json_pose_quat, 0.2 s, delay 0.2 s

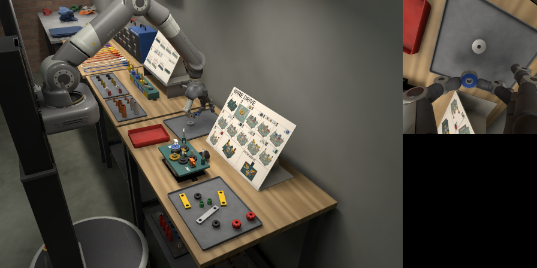R 650 56 99, 3 1 -100, 93 38 3, 30, tips 0 -29 158, 30 95 176, 0 24 161, -30 95 176. Base. Camera -6 -1231 863, 40 75 -52, 89 -47 1
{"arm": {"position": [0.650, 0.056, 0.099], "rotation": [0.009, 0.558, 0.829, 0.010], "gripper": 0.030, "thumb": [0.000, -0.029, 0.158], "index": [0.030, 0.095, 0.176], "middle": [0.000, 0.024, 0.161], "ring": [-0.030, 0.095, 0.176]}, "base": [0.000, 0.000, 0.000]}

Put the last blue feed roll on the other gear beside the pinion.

{"arm": {"position": [0.557, -0.005, 0.145], "rotation": [0.007, 0.763, 0.646, 0.005], "gripper": 0.015, "thumb": [0.000, -0.019, 0.154], "middle": [0.000, 0.008, 0.152]}}
